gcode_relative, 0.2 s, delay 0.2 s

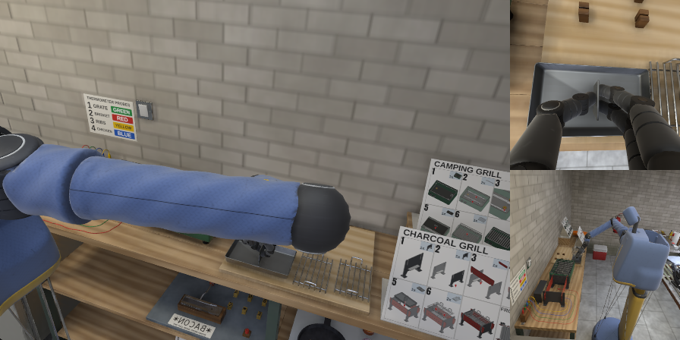R 664 -513 74, 43 -1 -90, 10 -99 6, 0, tips 0 -8 175, 15 12 177, -15 12 178. Base. Camera -261 -894 932, 80 37 -48, 44 -90 5

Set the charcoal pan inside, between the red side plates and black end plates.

G91 G1 X3.2 Y8.0 Z43.9
